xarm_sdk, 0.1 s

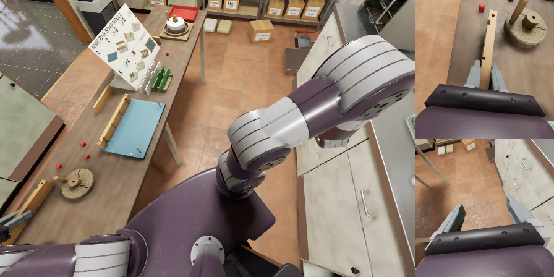R 98 -583 233, 49 -64 -59, -77 -64 6, 94. L 439 542 41, 46 -55 -70, -76 -65 0, 22. Base. Camera -6 -34 771, 39 -26 -88, -56 -83 0
right.set_servo_cartesian([97.8, -582.9, 233.4, 174.3, -53.3, -45.8])
right.set_gripper_position(850)
left.set_servo_cartesian([438.6, 541.5, 41.1, -179.9, -45.7, -49.9])
left.set_gripper_position(198)
base.move(0.0, 0.0, 0.0)

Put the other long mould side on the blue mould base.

right.set_servo_cartesian([97.7, -583.1, 233.3, 174.5, -53.3, -45.9])
left.set_servo_cartesian([438.4, 541.4, 70.1, -179.8, -45.6, -50.0])
left.set_gripper_position(0)
